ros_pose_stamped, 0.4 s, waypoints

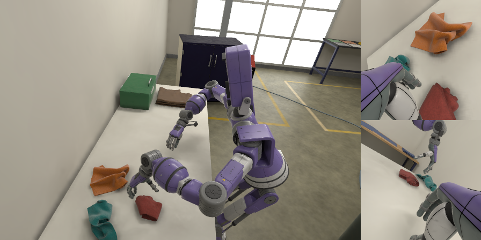R 401 -120 83, 15 31 -94, 40 85 34, 36, tips 15 21 124, 21 72 125, 4 72 125, -13 72 122. L 512 268 124, -34 2 -94, -94 4 35, 96, tips 15 10 124, 21 -100 126, 4 -104 125, -13 -104 122. Base. Camera 387 968 991, -1 -84 -54, -99 -5 9
right_pose: {position: {x: 0.4010, y: -0.1197, z: 0.0826}, orientation: {x: 0.215, y: 0.961, z: 0.171, w: 0.038}}
right_gripper: {position: 0.0359}
right_thumb: {thumb_x: 0.0151, thumb_y: 0.0213, thumb_z: 0.1243}
right_index: {index_x: 0.0210, index_y: 0.0722, index_z: 0.1251}
right_middle: {middle_x: 0.0039, middle_y: 0.0722, middle_z: 0.1252}
right_ring: {ring_x: -0.0126, ring_y: 0.0725, ring_z: 0.1216}
left_pose: {position: {x: 0.5117, y: 0.2685, z: 0.1235}, orientation: {x: 0.682, y: -0.710, z: -0.129, w: 0.118}}
left_gripper: {position: 0.0960}
left_thumb: {thumb_x: 0.0149, thumb_y: 0.0103, thumb_z: 0.1236}
left_index: {index_x: 0.0207, index_y: -0.0999, index_z: 0.1260}
left_middle: {middle_x: 0.0040, middle_y: -0.1044, middle_z: 0.1250}
left_ring: {ring_x: -0.0126, ring_y: -0.1043, ring_z: 0.1218}
base: {forward: 0.0000, left: 0.0000, turn_left: 0.000}

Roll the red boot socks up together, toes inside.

right_pose: {position: {x: 0.4009, y: -0.1198, z: 0.0827}, orientation: {x: 0.215, y: 0.961, z: 0.170, w: 0.039}}
right_gripper: {position: 0.0364}
right_thumb: {thumb_x: 0.0150, thumb_y: 0.0214, thumb_z: 0.1243}
right_index: {index_x: 0.0204, index_y: 0.0727, index_z: 0.1255}
right_middle: {middle_x: 0.0039, middle_y: 0.0720, middle_z: 0.1252}
left_pose: {position: {x: 0.4560, y: 0.2639, z: 0.1276}, orientation: {x: 0.706, y: -0.707, z: 0.032, w: -0.030}}
left_gripper: {position: 0.0956}
left_thumb: {thumb_x: 0.0149, thumb_y: 0.0104, thumb_z: 0.1237}
left_index: {index_x: 0.0209, index_y: -0.1041, index_z: 0.1242}
left_middle: {middle_x: 0.0041, middle_y: -0.1047, middle_z: 0.1259}
left_ring: {ring_x: -0.0125, ring_y: -0.1044, ring_z: 0.1220}
base: {forward: 0.0001, left: -0.0001, turn_left: 0.000}
